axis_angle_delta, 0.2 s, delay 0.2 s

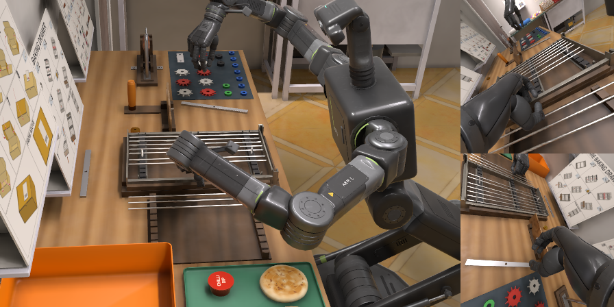R 473 -332 971, 0 0 -100, 63 77 0, 22, tips 15 28 124, 24 65 125, 6 65 125, -10 40 66, -21 40 59. L 522 143 877, -15 -16 -98, -1 99 -16, 4, tips 18 -33 106, 18 -61 108, 7 -43 74, -10 -40 66, -21 -39 59. Base. Camera 639 1454 1803, -12 -83 -54, -99 11 5

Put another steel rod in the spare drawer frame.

right position: 0.0 0.0 0.0; gripper: 2.2; thumb: 0.0 0.0 0.0; middle: 0.0 0.0 0.0; ring: 0.0 0.0 -0.1; little: 0.0 0.0 -0.1
left position: -0.1 6.8 -1.4; rotation: -0.99 0.12 -0.03 5.7; gripper: 0.4; thumb: 0.0 0.1 0.0; index: 0.0 0.0 0.0; middle: 0.0 0.0 0.0; ring: 0.0 0.0 0.0; little: 0.0 0.0 0.0
base: 0.0 0.0 0.0
